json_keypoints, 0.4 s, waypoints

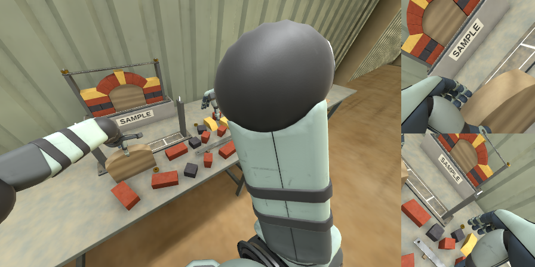R 493 -324 331, 1 0 -100, 100 0 1, 81, tips 13 -10 103, 18 89 104, 3 90 105, -11 90 102. L 647 18 167, 0 0 -100, -100 -1 0, 53, tips 13 -8 104, 18 -73 105, 4 -74 105, -10 -75 102. Base. Head -32 41. Camera 126 -46 614, 64 -40 -65, -53 -85 0
{"right": {"points": [492.0, -324.3, 450.6, 442.5, -323.8, 330.2, 543.1, -323.7, 331.0], "thumb": [12.5, -10.3, 103.3], "index": [17.8, 89.0, 104.3], "middle": [3.3, 89.6, 105.3], "ring": [-10.5, 89.9, 102.2]}, "left": {"points": [646.5, 18.5, 287.3, 610.2, 18.0, 167.2, 683.3, 18.6, 167.4], "thumb": [12.7, -7.9, 104.5], "index": [17.7, -73.5, 105.4], "middle": [3.5, -73.8, 105.3], "ring": [-10.4, -74.6, 102.1]}, "base": [0.0, 0.0, 0.000], "head": [-0.564, 0.710]}

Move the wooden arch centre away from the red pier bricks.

{"right": {"points": [491.7, -324.2, 450.8, 442.3, -323.7, 330.4, 542.8, -323.6, 331.1]}, "left": {"points": [645.8, 18.7, 270.4, 617.8, 18.2, 150.3, 674.8, 18.7, 150.5], "thumb": [12.7, -17.2, 104.5], "index": [17.6, -64.0, 105.4], "middle": [3.5, -63.8, 105.3], "ring": [-10.4, -64.6, 102.1]}, "base": [-0.2, -0.1, 0.000]}
